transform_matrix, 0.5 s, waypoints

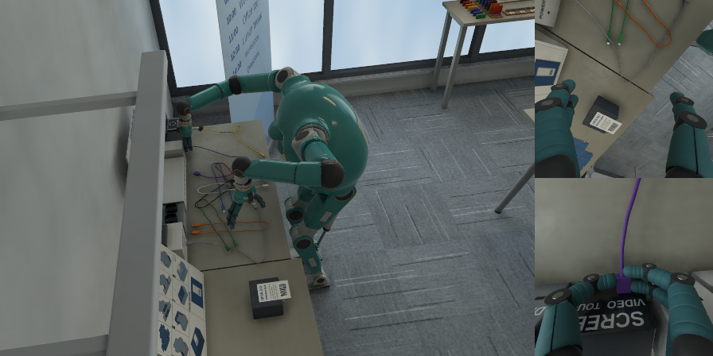R 574 -276 779, 4 4 -100, 1 100 5, 11, tips 0 -17 129, 12 7 130, -12 15 130. L 330 423 996, 1 1 -100, -86 -51 -1, 126, tips 0 75 145, 12 -74 147, -12 -74 147. Base. Camera 342 1630 2312, -6 -72 -69, -99 13 -5
right matrix: -0.999 0.010 0.044 0.574 0.012 0.999 0.045 -0.276 -0.043 0.045 -0.998 0.779; gripper: 0.011; thumb: 0.000 -0.017 0.129; index: 0.012 0.007 0.130; middle: -0.012 0.015 0.130
left matrix: 0.507 -0.862 0.011 0.330 -0.862 -0.507 0.006 0.423 0.000 -0.013 -1.000 0.996; gripper: 0.126; thumb: 0.000 0.075 0.145; index: 0.012 -0.074 0.147; middle: -0.012 -0.074 0.147
base: 0.000 0.000 0.000

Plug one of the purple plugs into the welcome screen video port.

right matrix: -0.999 0.011 0.053 0.587 0.014 0.999 0.045 -0.276 -0.052 0.046 -0.998 0.780; gripper: 0.000; thumb: 0.000 -0.005 0.122; index: 0.012 -0.002 0.125; middle: -0.012 0.006 0.126
left matrix: 0.507 -0.862 0.010 0.331 -0.862 -0.507 0.006 0.423 0.000 -0.011 -1.000 0.995
